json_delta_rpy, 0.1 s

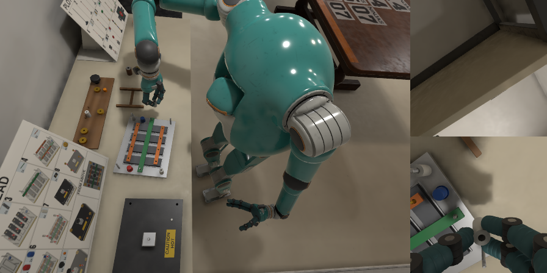R 344 -154 873, 0 -1 -100, -78 -63 0, 5, tips 0 -12 145, 12 11 146, -12 10 147. L 102 322 610, 97 -19 14, 7 81 58, 126, tips 0 75 145, 12 -74 147, -12 -74 147. Base. Camera 381 390 1544, -24 -44 -86, -95 29 12

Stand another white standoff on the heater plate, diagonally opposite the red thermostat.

{"right": {"position": {"x": -12.9, "y": 14.2, "z": -0.3}, "rotation": {"roll": 0.2, "pitch": -0.1, "yaw": 0.3}, "grip": 0.00}}
